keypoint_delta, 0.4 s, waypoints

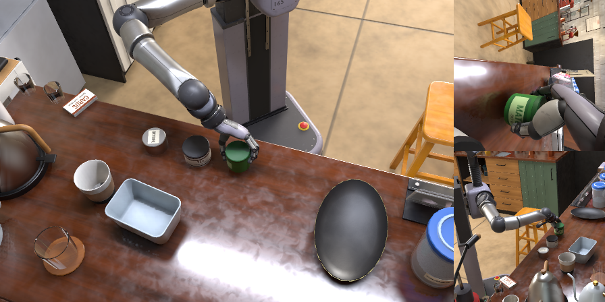R -47 978 649, -3 89 -45, 100 5 2, 52, tips 13 11 105, 18 76 106, 4 75 105, -10 70 102. Camera 1024, -6 82 56, 100 7 0

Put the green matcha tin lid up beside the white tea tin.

R500513500515500500486499499t502531492i499483499m500489499r500497500
